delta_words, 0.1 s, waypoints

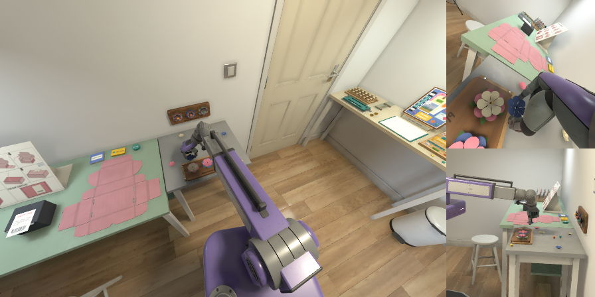R -204 735 539, 0 100 1, -98 0 -20, 21, tips 15 16 122, 15 70 123, 6 35 84, -8 31 77, -18 32 69. Base. Camera 816, 0 77 64, 100 0 0

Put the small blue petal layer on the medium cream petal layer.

R right 4 down 2 near 42 tipnear 1 ccw 11 close 3t500502500i500498499m500500500r500501500l501500500 B500499500
